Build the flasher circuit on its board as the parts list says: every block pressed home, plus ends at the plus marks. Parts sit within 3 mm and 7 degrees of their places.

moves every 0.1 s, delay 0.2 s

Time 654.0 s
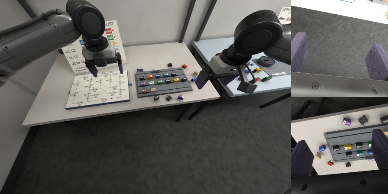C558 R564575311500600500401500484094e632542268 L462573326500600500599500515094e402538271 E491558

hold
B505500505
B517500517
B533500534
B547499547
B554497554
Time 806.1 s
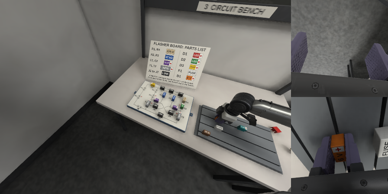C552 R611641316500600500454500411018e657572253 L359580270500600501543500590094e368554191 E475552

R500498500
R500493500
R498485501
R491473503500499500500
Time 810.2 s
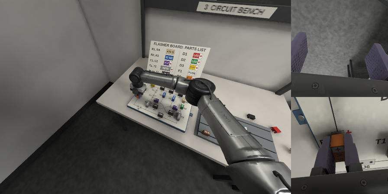C552 R488640362500600499589500454017e560587324 L359580270500600501543500590094e368554191 E475552

R500508500
R500510500
R500512500
R501513500
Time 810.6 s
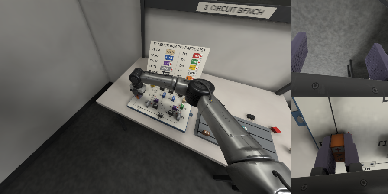C552 R488641362500600499589500455017e560587324 L359581270500600501543499590094e368554191 E475552

hold
hold
R500500500500500500500
hold
hold
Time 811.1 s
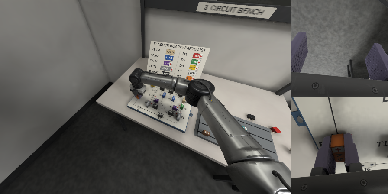C552 R488641362500600499589500455017e560587324 L359581270500600501543499590094e368555191 E475552

hold
hold
hold
R500500500499500500510
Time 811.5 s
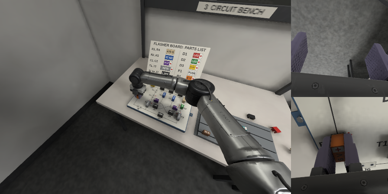C552 R488641362500600500589500454017e560587324 L359580270500600501543500590094e368554191 E475552

hold
hold
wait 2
R500500500500500500500
R500497500
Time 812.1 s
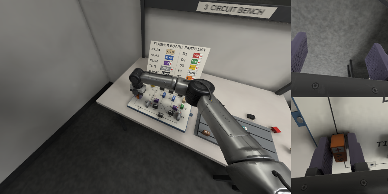C552 R488641362500600499589500454027e560587324 L359580270500600501543500590094e368554191 E475552

R500491500
R504483499
R512473494500502500500
R525471488500506500507
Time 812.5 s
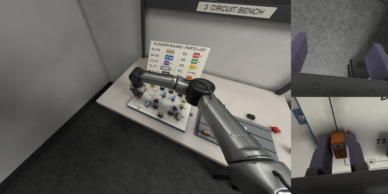C552 R489638362500600499589500455027e561586324 L359580270500600501543500590094e368554191 E475552

R543480479500513500500
R556492472500520500500e564496494
R562498468500524500500e568495489
R562500468499525500500
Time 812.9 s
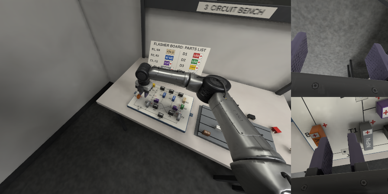C552 R501629355500600500582500443027e573582324 L359580270500600501543499590094e368554191 E475552

R562501469499526499500
R562500468499526499500
R562500468499527500500
R562501468499527500500
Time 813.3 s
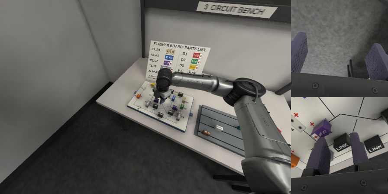C552 R529629341500600500553500415034e607581315 L359580270500600501543499590094e368554191 E475552

R562501468499526499500
R561500469500526499500
R562500469500526500500
R562501468499526500500
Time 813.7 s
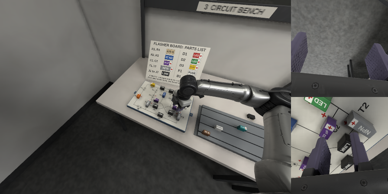C552 R552629329500600500523500403034e625580303 L359580270500600501543499590094e368554191 E475552

R563500468499526500500
R561500468500526499500
R560500469500526499500
R557501471499523500500e526487431
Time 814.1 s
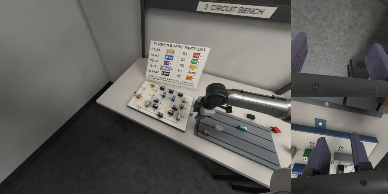C552 R580629315500600501481501402034e650574272 L359580270500600501543499590094e368554191 E475552

R550502474499518500500e519491437
R539504480500512500500
R525507487
R513507494
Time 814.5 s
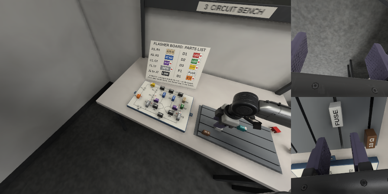C552 R599629305500600500457500410034e657571251 L359580270500600501543499590094e368554191 E475552

R505504498
hold
hold
hold
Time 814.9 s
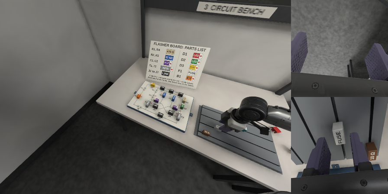C552 R605632302500600500455500411034e659569243 L359580270500600501543499590094e368554191 E475552

R499507501
R498515502500500500494
R499520501
R499520501
R500516500
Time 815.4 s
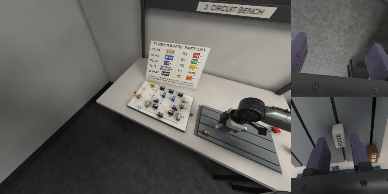C552 R604634302500600500455500411034e658569244 L359580270500600501543500590094e368554191 E475552

R500511500
R500505500
R500502500500500500472
R500500500
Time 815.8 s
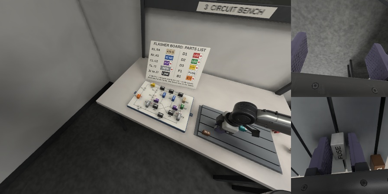C552 R604642302500600500455500411028e658569247 L359580270500600501543500590094e368554191 E475552

hold
hold
R500499500
R500493500
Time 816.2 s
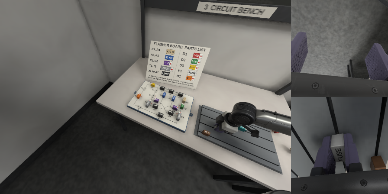C552 R604642302500600500455500411017e658569247 L359580270500600501543500590094e368554191 E475552

R498485501
R492473506500501500500e500504502
R482466514500503500500e498508515
R466473526500509500500
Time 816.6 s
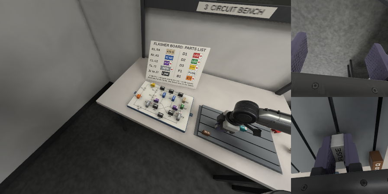C552 R603637303500600500455500411017e658569246 L359580270500600501543500590094e368554191 E475552

R452486536499516500500
R444495543500523500500
R442499543500526500500
R443501542500527500500
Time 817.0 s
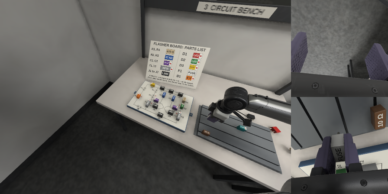C552 R585628317500600500437500423017e651574269 L359580270500600501543500590094e368554191 E475552

R444501541500528500500
R444500542501528500500e453507556
R443500542501528500500e448505552
R443500543501528500500e445504547
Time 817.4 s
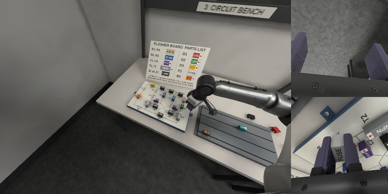C552 R562628334500600499412500453017e634579296 L359581270500600501543500590094e368554191 E475552

R444500542501528500500
R444500542501528500500
R444501542501528500500
R444501543501527500500
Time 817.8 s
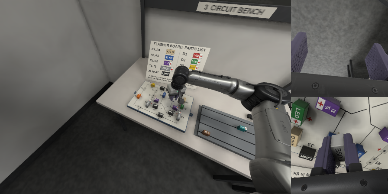C552 R538628352501600499400501492017e610581314 L359580270500600501543500590094e368554191 E475552

R444500543501527500500e433501522
R444500543501527500500e431498516
R446502542502525500500e428497511
R453509536502517500500
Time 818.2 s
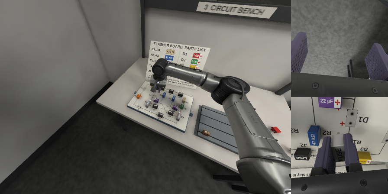C552 R518628367501600499403501526017e589582322 L359580270500600501543500590094e368554191 E475552

R463516529501508500500
R479519518501503500500
R492517509
R500510504
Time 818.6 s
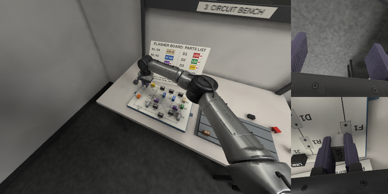C552 R499633381501600499411501546017e557583324 L359580270500600501543500590094e368554191 E475552

hold
hold
hold
R501501500
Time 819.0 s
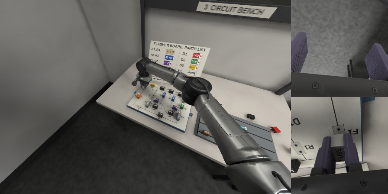C552 R498636382501600500411501546017e555585324 L359580270500600501543500590094e368554191 E475552

R501503500
R500505500501500500500
R499506500
R500506500
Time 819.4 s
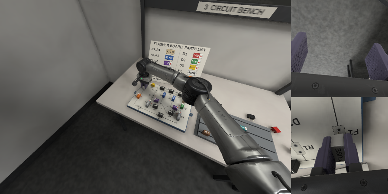C552 R499637382501600500411500546017e556585324 L359580270500600501543500590094e368554191 E475552

R500506500
R501506500
R501507501
R501506501
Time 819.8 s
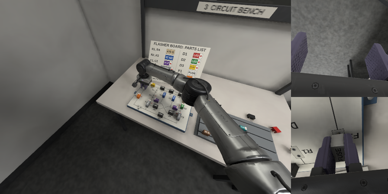C552 R498639382501600500411500546017e556586324 L359580270500600501543500590094e368554191 E475552

R501506501
R501506501
R501508501
R501510501
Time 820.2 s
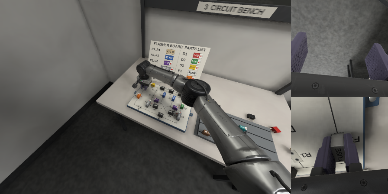C552 R498641382500600500411500546017e556587324 L359580270500600501543500590094e368554191 E475552

R501512501
R501514501
hold
R500500500500500500500
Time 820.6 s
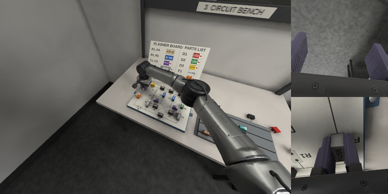C552 R498641382500600500411500546017e555588324 L359581270500600501543499590094e368554191 E475552

hold
hold
hold
hold
hold
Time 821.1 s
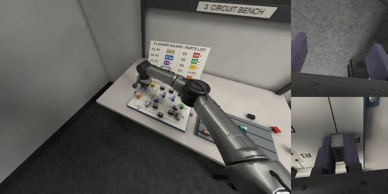C552 R498641382500600500411500546017e555588324 L359580270500600501543500590094e368554191 E475552

R500500501501500500510
R501500501
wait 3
R500499500500500499500
hold
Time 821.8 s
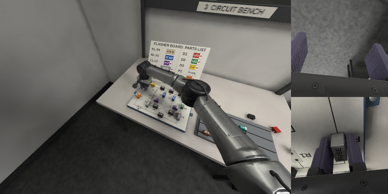C552 R499641382500600501411500546027e556588324 L359580270500600501543500590094e368554191 E475552

R499495500
R500489500
R507478496
R517470490500499500507
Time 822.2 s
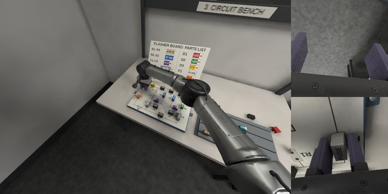C552 R498640382501600501411501546027e555587324 L359580270500600501543500590094e368554191 E475552

R535474482
R551486473500498500500e571493497
R560495467500497500500
R562499465499496500500
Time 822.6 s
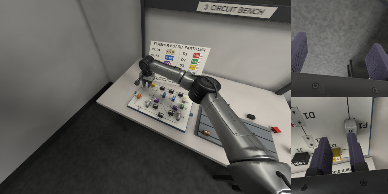C552 R505630378501600501411500545027e568583325 L359580270500600501543499590094e368554191 E475552

R561501465499495500500
R561501465499495500500
R562500465499495500500
R562500465499495500500e562492465
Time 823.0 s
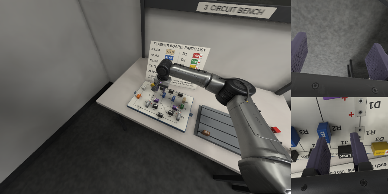C552 R533629362501600502408500539034e605583316 L359581270500600501543499590094e368554191 E475552

R562500465499495500500
R562500466499495500500
R562500466499495500500
R561501465499495500500
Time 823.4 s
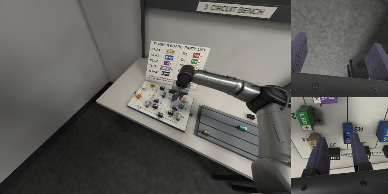C552 R558629348501600501405500532034e629580300 L359580270500600501543499590094e368554191 E475552

R561500465499495500500
R561500465499495500500
R561500466499495500500
R561500466499495500500
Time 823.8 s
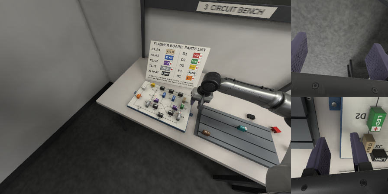C552 R584629333500600501403500525034e648575277 L359580270500600501543499590094e368554191 E475552

R561500466500495500500e522487437
R561500466500496500500e517488436
R560500466500496500500e512489437
R560500466499495499500e508490439
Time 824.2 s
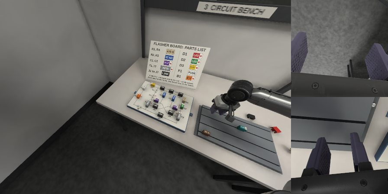C552 R609629319500600501402500518034e657570250 L359580270500600501543499590094e368554191 E475552

R561500466500495499500
R561500466500495500500
R561500465499495500500e496491451
R561499466499495500500e495497456
